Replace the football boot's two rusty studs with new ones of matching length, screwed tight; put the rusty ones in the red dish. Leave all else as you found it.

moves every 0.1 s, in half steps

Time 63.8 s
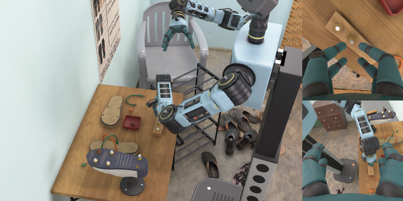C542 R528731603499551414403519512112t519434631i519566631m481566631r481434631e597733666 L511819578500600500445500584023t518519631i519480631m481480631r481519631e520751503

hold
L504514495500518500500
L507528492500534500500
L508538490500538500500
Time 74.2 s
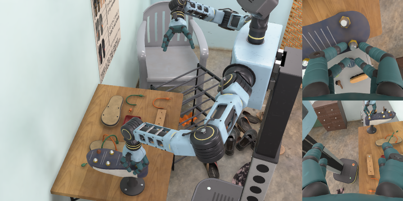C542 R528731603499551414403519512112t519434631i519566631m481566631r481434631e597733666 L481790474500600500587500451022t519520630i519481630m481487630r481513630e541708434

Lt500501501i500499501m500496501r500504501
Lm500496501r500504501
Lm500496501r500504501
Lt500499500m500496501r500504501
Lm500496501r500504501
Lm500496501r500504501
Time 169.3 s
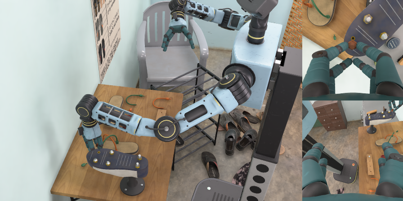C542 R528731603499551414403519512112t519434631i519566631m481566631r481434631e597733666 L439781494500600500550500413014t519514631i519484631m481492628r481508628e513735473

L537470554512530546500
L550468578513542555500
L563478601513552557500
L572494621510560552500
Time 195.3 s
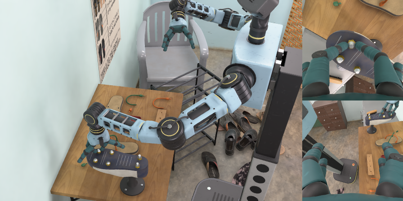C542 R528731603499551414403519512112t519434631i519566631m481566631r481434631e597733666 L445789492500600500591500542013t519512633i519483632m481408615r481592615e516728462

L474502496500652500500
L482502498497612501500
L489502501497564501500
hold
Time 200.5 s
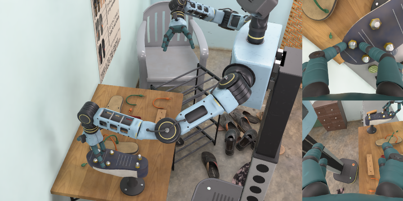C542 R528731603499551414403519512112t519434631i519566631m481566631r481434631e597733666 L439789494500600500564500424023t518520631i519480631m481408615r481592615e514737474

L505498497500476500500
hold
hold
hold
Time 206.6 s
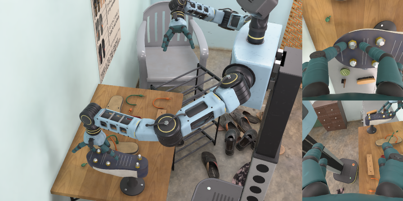C542 R528731603499551414403519512112t519434631i519566631m481566631r481434631e597733666 L442790492500600500598500481024t519520632i519480632m481408615r481592615e514727465

L519496500500402500500
L525496502500364500500
L527496507499348502500e513514485
L525496513499342502500
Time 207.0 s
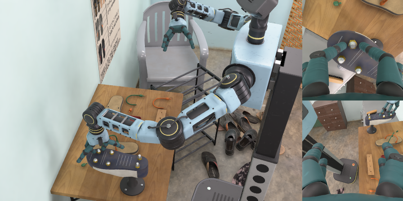C542 R528731603499551414403519512112t519434631i519566631m481566631r481434631e597733666 L445789492500600500587500550024t519520632i519480632m481408615r481592615e515728462

L522498518500340500500
L518498521502340501500
L513498525502340501500
L506500525500340500500
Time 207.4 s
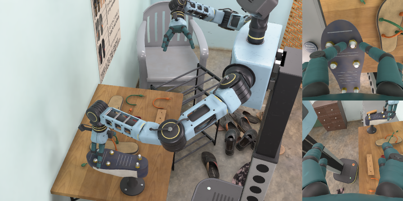C542 R528731603499551414403519512112t519434631i519566631m481566631r481434631e597733666 L448789496500600500515500599024t519520632i519480632m481408615r481592615e517730461

L502498526500340500500
L496498524500340500500
L491498522500342500500
L485500518500342500500
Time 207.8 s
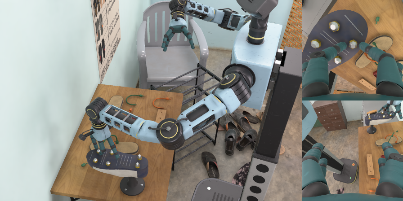C542 R528731603499551414403519512112t519434631i519566631m481566631r481434631e597733666 L447789500500600500433500574024t519520632i519480632m481408615r481592615e516732465

L482498515500342500500
L480498510500340500500e489514540
L480498504499340502500
L479500499499340502500
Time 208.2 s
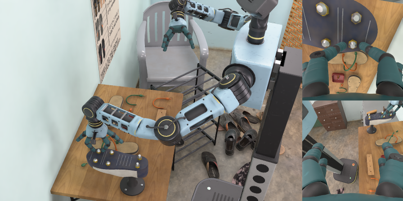C542 R528731603499551414403519512112t519434631i519566631m481566631r481434631e597733666 L443789501500600500400500505024t519520632i519480632m481408615r481592615e514734470

L479500493499340502500
L480498489500340500500
L482498484500340500500
L488498479500342500500
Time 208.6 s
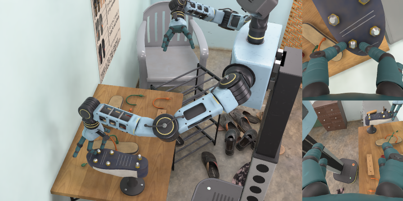C542 R528731603499551414403519513112t519434631i519566631m481566631r481434631e597733666 L439789499500600500442500419024t519520632i519480632m481408615r481592615e512734474

L494498475500342500500
L500500475500342500500
L506500475500340500500
L510502476500340500500e508518501
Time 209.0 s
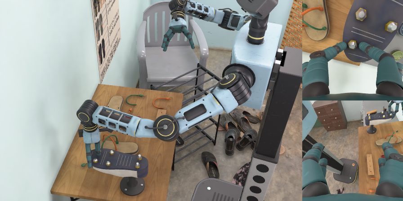C542 R528731603499551414403519512112t519434631i519566631m481566631r481434631e597733666 L439789496500600500515500401024t519520632i519480632m481408615r481592615e513735475

L513502479500348500500e511522499
L513502485500390500500
hold
L506498496500474500500
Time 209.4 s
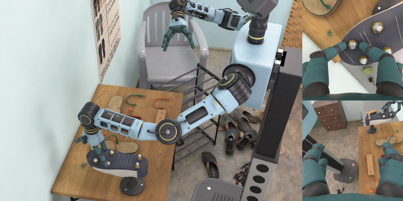C542 R528731603499551414403519512112t519434631i519566631m481566631r481434631e597733666 L440790493500600500575500434024t519520632i519480632m481408615r481592615e515738474

hold
hold
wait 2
Lt500491500i500506499
hold
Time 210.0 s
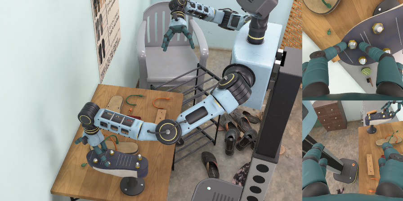C542 R528731603499551414403519512112t519434631i519566631m481566631r481434631e597733666 L440790493500600500576500436023t519520632i519480632m481408615r481592615e515738474

Lt500491499i500506499
Lt500489498i500506499
Lt500488497
Lt500489497i500507499
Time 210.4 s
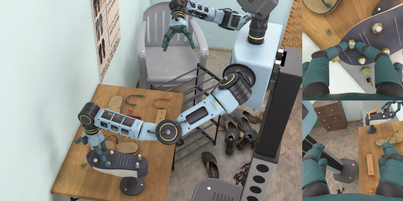C542 R528731603499551414403519512112t519434631i519566631m481566631r481434631e597733666 L440789493500600500576500435013t518512632i519483632m481408615r481592615e515738474

hold
Lt500491497i500509498
hold
hold
L495502509500550500500
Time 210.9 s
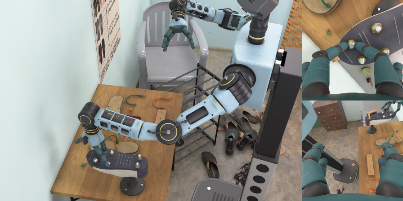C542 R528731603499551414403519512112t519434631i519566631m481566631r481434631e597733666 L440789493500600500576500435013t519512633i519483632m481408615r481592615e515738474

L491500516499600502500
L491500522499638502500
L493500527499654502500
L499500529500658500500
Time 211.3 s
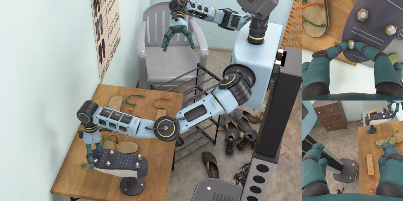C542 R528731602499551414403519512112t519434631i519566631m481566631r481434631e597733666 L439789495500600500524500403013t519512633i519483632m481408615r481592615e513736475

L505500529500660500500
L511500529500660500500
L516500527500662500500
L522500522500662500500
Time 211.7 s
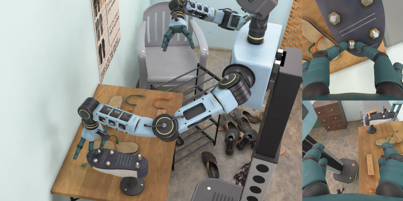C542 R528731603499551414403519512112t519434631i519566631m481566631r481434631e597733666 L439789499500600500431500427013t519512633i519483632m481408615r481592615e512734475

L528500518500662500500e508502484
L530500512500660500500e509504480
L532502506501660498500
L532502498501660498500
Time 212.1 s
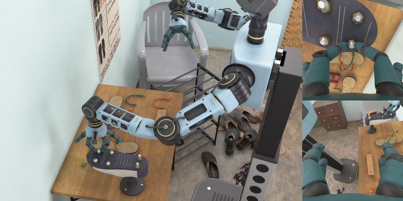C542 R528731603499551414403519512112t519434631i519566631m481566631r481434631e597733666 L443789501499600499400499508013t519512633i519484632m481408615r481592615e514734471

L532500492501662498500
L530500487501662498500
L525500481501662498500
L520502477501660498500
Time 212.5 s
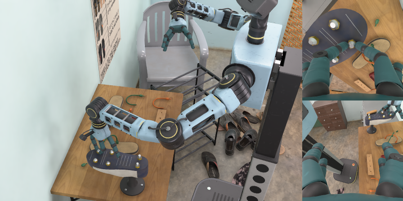C542 R528731603499551414403519512112t519434631i519566631m481566631r481434631e597733666 L447789500499600500444500583013t519512633i519483632m481408615r481592615e516732465

L515502473501660498500
L508502471501660498500
L501502471500660500500
L495502471500660500500
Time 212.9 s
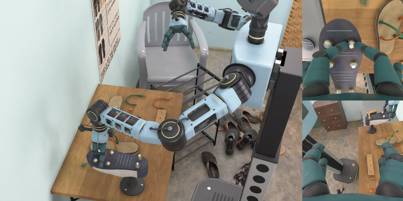C542 R528731603499551414403519512112t519434631i519566631m481566631r481434631e597733666 L448789496500600500518500598012t519512633i519483632m481408615r481592615e517730462

L490502473500660500500
L485502476498660499500
L478500482498660499500
L477502488500662500500
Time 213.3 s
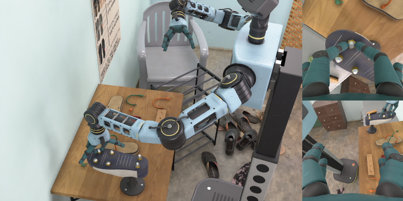C542 R528731603499551414403519512112t519434631i519566631m481566631r481434631e597733666 L445789492500600500592500538012t519512633i519483632m481408615r481592615e516728462

L475502494500654500500
L482502496500612500500
hold
L496502501499526502500
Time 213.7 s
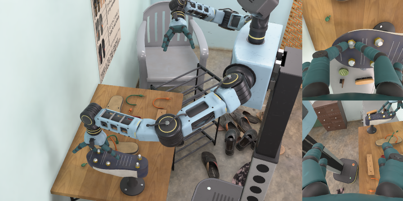C542 R528731603499551414403519512112t519434631i519566631m481566631r481434631e597733666 L443789492500600500598500481012t519512633i519483632m481408615r481592615e514727464

hold
hold
hold
hold
Lt500506499i500497500
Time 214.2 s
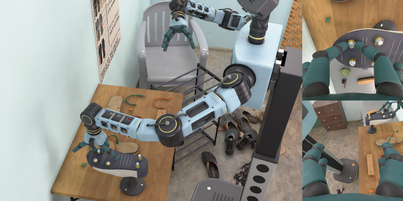C542 R528731603499551414403519512112t519434631i519566631m481566631r481434631e597733666 L443789492500600500598500478012t519512633i519483632m481408615r481592615e514727464

Lt500505498i500496500
Lt500505498i500495500
Lt500506498i500497500
Lt500509500i500501500
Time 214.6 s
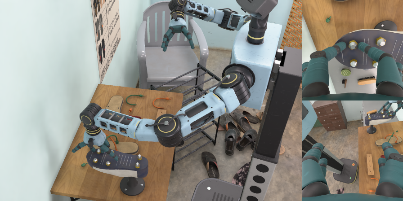C542 R527731603499551414403519513112t519434631i519566631m481566631r481434631e597733666 L442790492500600500598500478022t519518631i519479632m481408615r481592615e514727464

Lt500508501
Lt500502501i500502499
Lt500497501i500500499
L502498501
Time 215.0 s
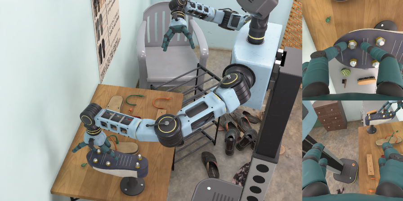C542 R528731603499551414403519513112t519434631i519566631m481566631r481434631e597733666 L442790492500600500598500479026t519523631i519481632m481408615r481592615e514727464

Lt500497500
hold
hold
L511496499500452500500
L519496500500404500500
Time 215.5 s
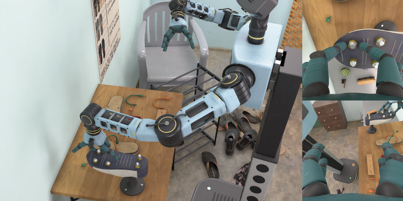C542 R528731603499551414403519512112t519434631i519566631m481566631r481434631e597733666 L442790492500600500599500484024t519520631i519480631m481408615r481592615e514727464

L525496502500366500500
L527496507500350500500e512514489
L526496511500346500500
L522498516500344500500
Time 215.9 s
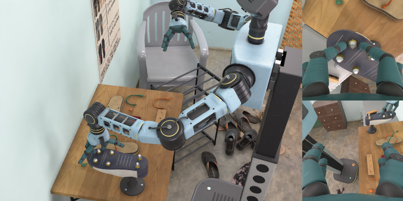C542 R528731603499551414403519512112t519434631i519566631m481566631r481434631e597733666 L446789493500600500582500558024t519520631i519480631m481408615r481592615e516728461

L516500520500344500500
L511500523502344501500
L508500526502344501500
L503498524502344501500
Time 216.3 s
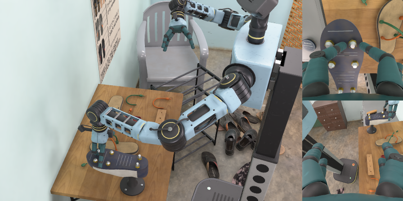C542 R528731603499551414403519512112t519434631i519566631m481566631r481434631e597733666 L448789496500600500509500600024t519520631i519480631m481408615r481592615e517730462

L498498525500344500500
L492498523500344500500
L487498519500344500500
L484498516500344500500
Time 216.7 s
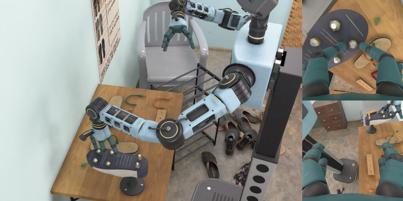C542 R528731603499551414403519512112t519434631i519566631m481566631r481434631e597733666 L446789500500600500430500571024t519520631i519480631m481408615r481592615e515732466

L482498511500344500500
L479498506500344500500
L478498501500344500500e487510538
L478498497500344500500e492510537
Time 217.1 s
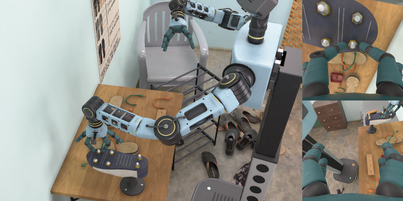C542 R528731603499551414403519513112t519434631i519566631m481566631r481434631e597733666 L443789501500600500400500492024t519520631i519480631m481408615r481592615e513733471

L480498491499344502500
L484500486499344502500
L487500481500344500500
L493500477500344500500
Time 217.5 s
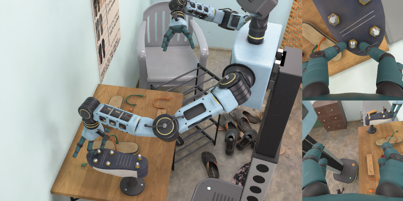C542 R528731603499551414403519512112t519434631i519566631m481566631r481434631e597733666 L439789500500600500434500425024t519520631i519480631m481408615r481592615e512734475

L497500476500344500500
L501502477500352500500
L503502484500394500500
L503500491500440500500
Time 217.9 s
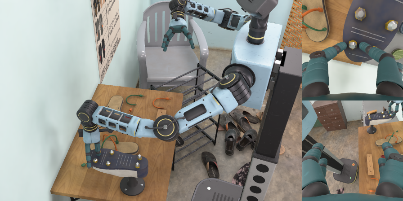C542 R528731603499551414403519512112t519434631i519566631m481566631r481434631e597733666 L438789496500600500512500401024t519520631i519480631m481408615r481592615e513735475

hold
hold
hold
hold
Lt500491500i500506499
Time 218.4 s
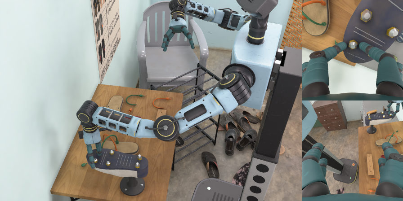C542 R528731603499551414403519512112t519434631i519566631m481566631r481434631e597733666 L438790495500600500529500404024t519520631i519480631m481408615r481592615e513735475

hold
Lt500491499i500506499
Lt500490498i500506499
Lt500489497
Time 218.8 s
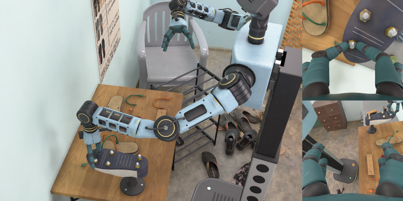C542 R528731603499551414403519512112t519434631i519566631m481566631r481434631e597733666 L439789495500600500529500404013t519513632i519484631m481408615r481592615e513735475

hold
Li500506499
Lt500492498i500507499
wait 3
L501502511500546500500
L501502517499594502500
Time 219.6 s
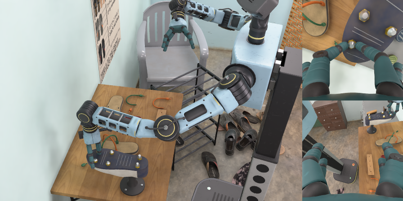C542 R528731603499551414403519512112t519434631i519566631m481566631r481434631e597733666 L439789495500600500524500403013t519512633i519484632m481408615r481592615e513735475

L503502524499630502500
L508500526499646502500
L513500525500650500500
L518502523500652500500
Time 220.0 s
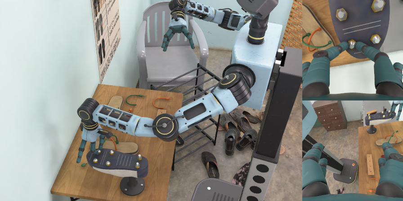C542 R528731603499551414403519512112t519434631i519566631m481566631r481434631e597733666 L439789498500600500452500412012t519513633i519484632m481408615r481592615e512734475

L523502520500652500500e505504491
L527502515500652500500
L528502509500652500500
L530502504501654498500
